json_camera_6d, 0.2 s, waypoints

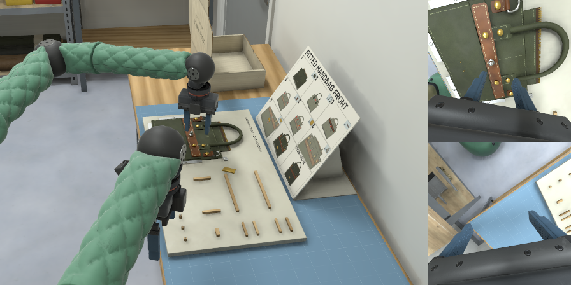R -104 182 1207, -4 81 58, 18 -56 81, 110. L -51 -44 1826, -5 81 58, 98 16 -15, 50. Base. Camera 1101, 4 -81 -58
{"right": {"position": [-0.104, 0.182, 1.207], "rotation": [-0.982, -0.143, 0.125, 0.185, -0.563, 0.805], "gripper": 0.110}, "left": {"position": [-0.051, -0.044, 1.826], "rotation": [0.217, -0.562, 0.798, 0.975, 0.164, -0.149], "gripper": 0.050}, "base": [0.000, 0.000, 0.000]}

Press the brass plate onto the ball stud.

{"right": {"position": [-0.103, 0.183, 1.207], "rotation": [-0.982, -0.143, 0.125, 0.184, -0.563, 0.806], "gripper": 0.110}, "left": {"position": [-0.018, -0.018, 1.791], "rotation": [0.252, -0.555, 0.793, 0.967, 0.186, -0.177], "gripper": 0.050}, "base": [0.000, 0.000, 0.001]}
